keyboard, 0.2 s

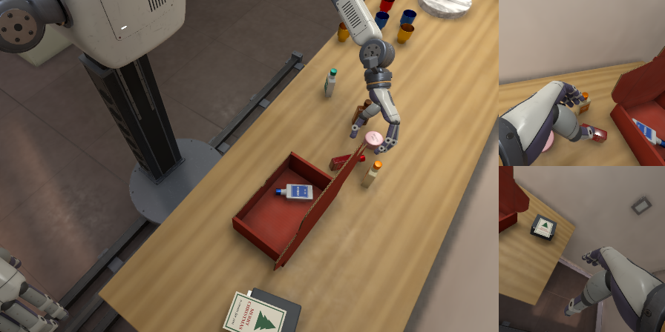R -316 509 87, 0 100 0, 76 0 -65, 96, tips 15 -12 123, 21 106 124, 4 106 125, -13 107 122, -28 104 102. L 309 706 490, -45 75 -49, -74 0 67, 58, tips 15 -10 125, 21 -84 126, 4 -83 125, -12 -84 121, -28 -86 109. Base. Camera 823, 0 86 51, 100 0 0

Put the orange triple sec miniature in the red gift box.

L> d29 f5 s12 k4 q5 j3
